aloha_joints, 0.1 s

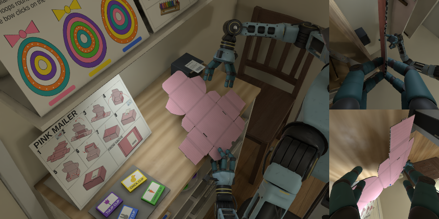R joints 67 50 -66 91 -71 81 45, 483 -139 151, -15 58 -80, -97 8 24, 91, tips 19 -54 132, 19 53 133, -19 53 133, -19 -52 133. L joints -2 44 -63 88 -159 -63 -28, 320 73 16, 52 -77 37, -57 0 82, 0, tips 19 6 129, 19 -6 129, -19 -6 129, -19 6 128. Torso joints 702. Base. Camera 46 809 1066, 41 -54 -73, -80 -60 -1
[-0.041, 0.773, -1.098, 1.538, -2.769, -1.100, -0.483, 0.00, 0.019, 0.006, 0.129, 0.019, -0.006, 0.129, -0.019, -0.006, 0.129, -0.019, 0.006, 0.128, 1.170, 0.866, -1.154, 1.581, -1.232, 1.422, 0.794, 0.82, 0.019, -0.054, 0.132, 0.019, 0.053, 0.133, -0.019, 0.053, 0.133, -0.019, -0.052, 0.133, 0.702, 0.000, 0.000, 0.000]

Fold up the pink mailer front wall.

[0.036, 0.740, -1.160, 1.453, -2.775, -1.195, -0.552, 0.00, 0.019, -0.021, 0.110, 0.019, 0.030, 0.099, -0.019, 0.030, 0.098, -0.019, -0.029, 0.100, 1.130, 0.851, -1.125, 1.465, -1.108, 1.456, 0.766, 0.82, 0.019, -0.053, 0.132, 0.019, 0.055, 0.131, -0.019, 0.055, 0.131, -0.019, -0.054, 0.131, 0.702, 0.000, 0.000, 0.000]
